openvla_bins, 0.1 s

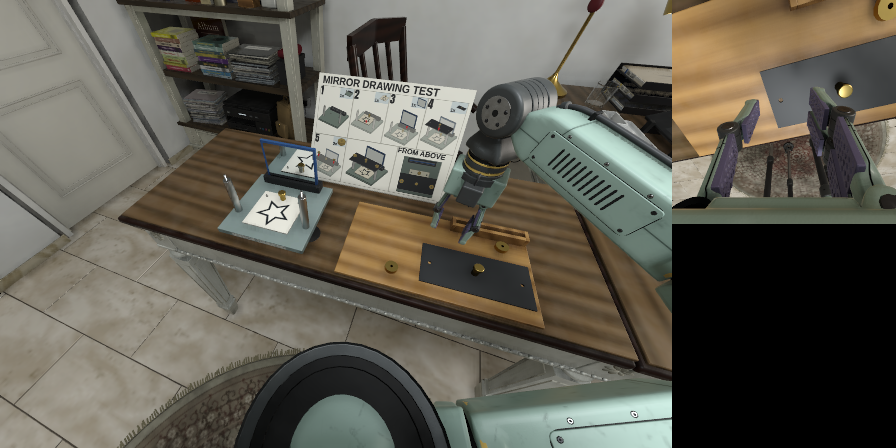R 242 3 526, 0 65 76, 85 40 -35, 51. Base. Camera 519, 0 -66 -75

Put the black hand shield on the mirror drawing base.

141 138 125 127 119 119 108 128 128 128
